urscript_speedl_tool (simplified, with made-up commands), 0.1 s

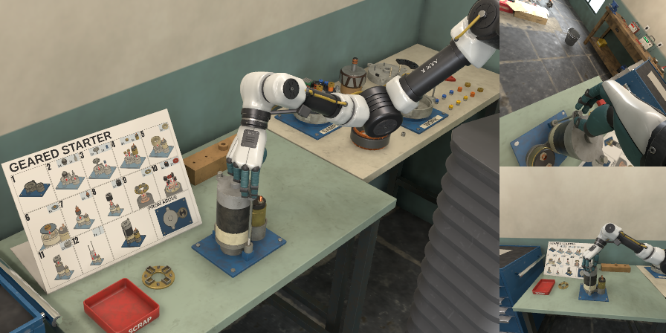R 49 901 1259, 0 100 0, -23 0 -97, 13, tips 16 33 124, 24 60 125, 6 61 125, -10 42 57, -22 41 52. Base. Camera 1107, 3 56 83, 100 -5 0

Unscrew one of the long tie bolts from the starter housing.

speedl(in_tool([0.003, -0.004, -0.004, 0.00, 0.00, 1.91]), a=5)
rq_move(217)
set_thumb([-0.001, -0.012, 0.001])
set_index([0.000, 0.000, 0.000])
set_middle([0.000, 0.000, 0.000])
set_ring([0.000, -0.002, 0.016])
set_little([0.004, -0.004, 0.011])
set_base([0.000, 0.000, 0.00])
